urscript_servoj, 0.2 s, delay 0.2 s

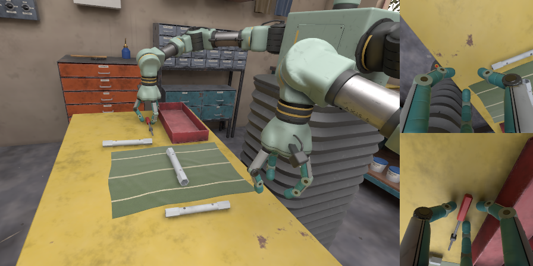R joints 84 53 -102 87 -118 86 23, 520 -363 18, 0 0 -100, -97 23 0, 43, tips 0 -30 147, 26 15 147, -25 15 146. L joints 62 53 -64 134 -148 131 29, 357 234 96, 0 0 -100, 100 0 0, 50, tips 0 33 147, 28 -17 147, -28 -16 147. Torso joints 352. Base. Camera 653 512 373, -36 -83 -42, -93 36 8
servoj([1.4576, 0.9197, -1.7848, 1.5120, -2.0618, 1.4993, 0.4030]) # right
rq_move(178) # right
set_thumb([0.000, -0.030, 0.147]) # right
set_index([0.026, 0.015, 0.147]) # right
set_middle([-0.025, 0.015, 0.146]) # right
servoj([1.0744, 0.9168, -1.1089, 2.3464, -2.5842, 2.2865, 0.5028]) # left
rq_move(166) # left
set_thumb([0.000, 0.033, 0.147]) # left
set_index([0.028, -0.017, 0.147]) # left
set_middle([-0.028, -0.016, 0.147]) # left
set_torso([0.352])
set_base([0.000, 0.000, 0.0000])

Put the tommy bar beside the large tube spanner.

servoj([1.4450, 0.9165, -1.7836, 1.5034, -2.0622, 1.4875, 0.4035]) # right
rq_move(224) # right
set_thumb([0.000, -0.017, 0.147]) # right
set_index([0.015, 0.009, 0.147]) # right
set_middle([-0.016, 0.009, 0.146]) # right
servoj([1.0748, 0.9161, -1.1094, 2.3453, -2.5843, 2.2868, 0.5024]) # left
